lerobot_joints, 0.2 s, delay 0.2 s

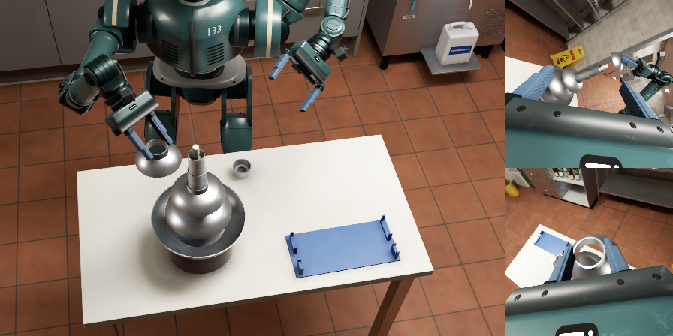R joints 90 12 -31 70 -115 91 -3, 610 -42 1260, 52 61 -61, 76 -65 -1, 48. L joints 31 147 -23 135 -128 -22 126, 392 262 1232, 82 -52 -25, -22 -69 69, 110. Torso joints 358. Base. Camera 1576 140 2470, -60 2 -80, -2 100 4
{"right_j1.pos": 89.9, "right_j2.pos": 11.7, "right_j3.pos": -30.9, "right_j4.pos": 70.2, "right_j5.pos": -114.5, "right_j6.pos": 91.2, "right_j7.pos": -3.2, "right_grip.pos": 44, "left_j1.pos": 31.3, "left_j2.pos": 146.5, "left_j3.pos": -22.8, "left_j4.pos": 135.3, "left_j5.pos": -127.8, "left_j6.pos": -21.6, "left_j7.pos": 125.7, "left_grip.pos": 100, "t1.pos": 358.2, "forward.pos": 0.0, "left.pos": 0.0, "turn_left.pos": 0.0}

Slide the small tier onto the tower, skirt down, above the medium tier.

{"right_j1.pos": 90.0, "right_j2.pos": 5.5, "right_j3.pos": -32.6, "right_j4.pos": 77.0, "right_j5.pos": -115.9, "right_j6.pos": 92.7, "right_j7.pos": 5.1, "right_grip.pos": 35, "left_j1.pos": 31.3, "left_j2.pos": 146.9, "left_j3.pos": -22.6, "left_j4.pos": 135.2, "left_j5.pos": -127.8, "left_j6.pos": -21.9, "left_j7.pos": 126.0, "left_grip.pos": 100, "t1.pos": 356.4, "forward.pos": -0.3, "left.pos": 0.1, "turn_left.pos": 0.0}
